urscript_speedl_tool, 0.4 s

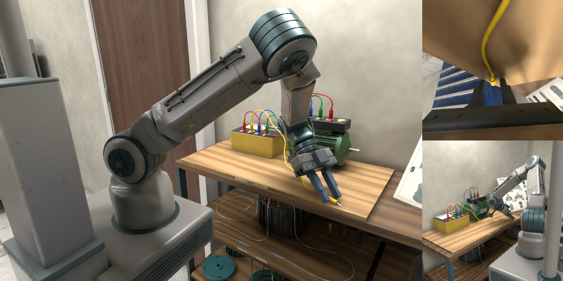R 287 376 624, 27 71 -65, 92 0 38, 28. Camera 406, -2 31 95, 100 6 0

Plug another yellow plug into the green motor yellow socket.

speedl(in_tool([0.001, 0.000, 0.000, -0.01, 0.00, -0.02]), a=5)
rq_move(241)
